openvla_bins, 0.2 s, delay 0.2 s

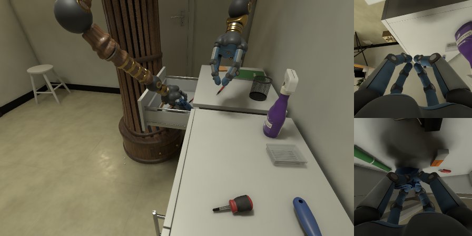R 27 -103 1103, 52 26 81, -15 -91 38, 6, tips 0 -13 178, 14 -1 179, -3 13 176, -19 2 179. L 169 -144 647, -25 97 -3, 87 24 44, 13, tips 0 16 179, 16 0 179, -1 -16 179, -17 0 179. Camera 1223, -1 -81 -59

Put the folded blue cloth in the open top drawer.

126 133 131 128 128 128 0 128 128 128 128 128 128 128 128 128 128 128 128 128 128 128 128 128 128 17 128 128 128 128 128 128 128 128 128 128 128 128
